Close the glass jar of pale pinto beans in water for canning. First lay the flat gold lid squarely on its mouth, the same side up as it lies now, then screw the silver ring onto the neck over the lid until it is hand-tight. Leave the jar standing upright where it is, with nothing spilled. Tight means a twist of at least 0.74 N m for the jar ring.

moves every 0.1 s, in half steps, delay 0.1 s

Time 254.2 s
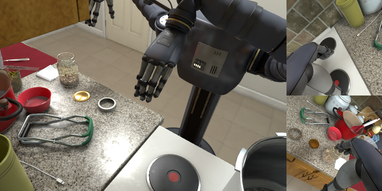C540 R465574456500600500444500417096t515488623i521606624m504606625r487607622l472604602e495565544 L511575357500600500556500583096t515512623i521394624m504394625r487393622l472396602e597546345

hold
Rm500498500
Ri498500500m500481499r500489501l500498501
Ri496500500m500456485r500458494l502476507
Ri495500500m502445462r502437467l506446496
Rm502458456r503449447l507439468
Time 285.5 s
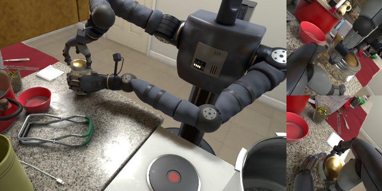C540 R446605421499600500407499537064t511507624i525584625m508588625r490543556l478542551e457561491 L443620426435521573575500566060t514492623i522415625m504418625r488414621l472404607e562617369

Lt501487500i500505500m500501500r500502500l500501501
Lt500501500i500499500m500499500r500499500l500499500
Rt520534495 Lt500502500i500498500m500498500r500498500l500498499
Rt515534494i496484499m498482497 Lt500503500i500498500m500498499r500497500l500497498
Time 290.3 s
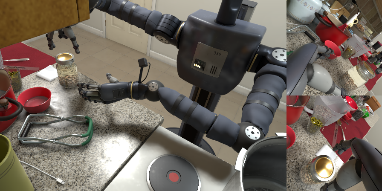C540 R432595433500600500402500519088t515496625i524598625m506598625r490540566l478539560e459571505 L465611402433521571572500569096t515512623i521394624m504394625r487393622l472397603e583611345

R544462522500470500500
R549464522500468500500
R549466522500468500500
R541470519502474499500
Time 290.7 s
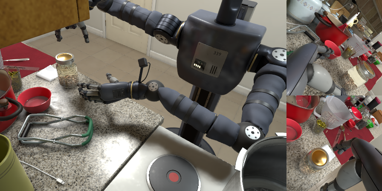C540 R441587437500600500400500498088t515496625i524598625m506598625r490540566l478539560e461573510 L465611402433521571572500569096t515512623i521394624m504394625r487393622l472397603e583611345

R523484512501486497500
R507496502
R499500498500500500500
hold
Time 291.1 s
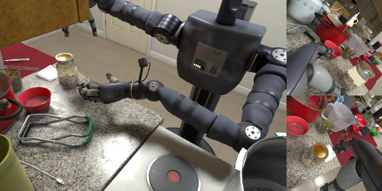C540 R447583440500600500401500486088t515496625i524598625m506598625r490540566l478539560e462575513 L465611402433521571572500569096t515512623i521394624m504394625r487393622l472397603e583611345

hold
hold
hold
hold
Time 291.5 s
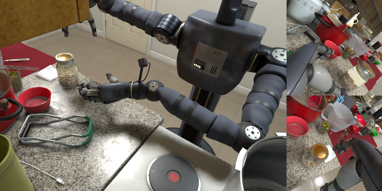C540 R446583440500600500401500486088t515496625i524598625m506598625r490540566l478539560e462575512 L465611402433521571572500569096t515512623i521394624m504394625r487393622l472397603e583611345

hold
hold
hold
hold
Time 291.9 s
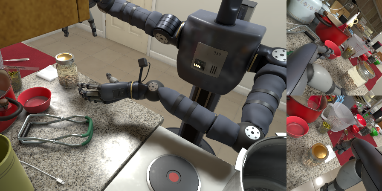C540 R446583440500600500401500486088t515496625i524598625m506598625r490540566l478539560e462575512 L465611402433521571572500569096t515512623i521394624m504394625r487393622l472397603e583611345

done
